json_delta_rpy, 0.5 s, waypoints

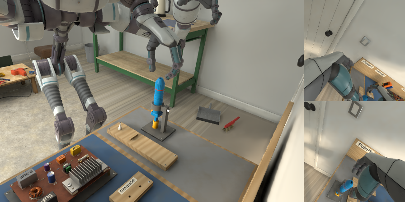R 761 51 239, 0 0 -100, 98 17 0, 50, tips 19 23 152, 34 94 154, 9 93 154. L 667 301 401, 36 -84 -40, -83 -48 27, 119, tips 21 14 152, 30 -130 154, 6 -130 154. Camera 1217 -395 488, -64 58 -50, 64 77 8

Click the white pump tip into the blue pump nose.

{"right": {"position": {"x": 0.0, "y": 0.3, "z": 5.0}, "rotation": {"roll": -0.1, "pitch": -0.1, "yaw": -0.4}, "grip": 0.50, "thumb": {"thumb_x": 1.9, "thumb_y": -9.6, "thumb_z": 1.9}, "index": {"index_x": -2.4, "index_y": 11.1, "index_z": 2.0}, "middle": {"middle_x": -1.0, "middle_y": -9.3, "middle_z": -6.0}}, "left": {"position": {"x": 0.2, "y": 0.0, "z": -0.1}}}
